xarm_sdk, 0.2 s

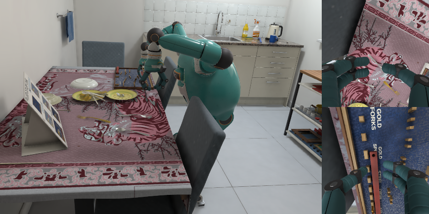R 320 -485 67, 0 -2 -100, 100 -6 0, 30, tips 0 -24 145, 12 23 146, -12 23 147. L 401 498 288, 0 0 -100, 94 34 0, 21, tips 0 20 130, 12 -18 130, -12 -18 130. Base. Camera 588 1640 690, -18 -91 -38, -98 17 6
right.set_servo_cartesian([319.7, -485.1, 66.6, 179.8, 0.9, 86.7])
right.set_gripper_position(200)
right.move_thumb(0.0, -23.9, 145.5)
right.move_index(11.5, 23.0, 146.4)
right.move_middle(-11.5, 22.8, 146.8)
left.set_servo_cartesian([401.4, 497.7, 288.5, -179.7, 0.0, 110.0])
left.set_gripper_position(144)
left.move_thumb(0.0, 20.2, 129.7)
left.move_index(11.5, -18.4, 130.3)
left.move_middle(-11.5, -18.3, 130.3)
base.move(0.0, 0.0, 0.0)

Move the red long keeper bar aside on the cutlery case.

right.set_servo_cartesian([319.4, -484.7, 65.7, 179.9, 0.9, 87.4])
right.set_gripper_position(203)
right.move_thumb(0.0, -24.2, 146.0)
right.move_index(11.5, 22.9, 146.8)
right.move_middle(-11.5, 23.0, 146.9)
left.set_servo_cartesian([401.3, 497.7, 288.5, -179.7, 0.0, 110.0])
left.set_gripper_position(145)
left.move_thumb(0.0, 20.7, 129.7)
left.move_index(11.5, -18.5, 130.2)
left.move_middle(-11.5, -18.4, 130.3)
base.move(0.1, 0.1, 0.0)
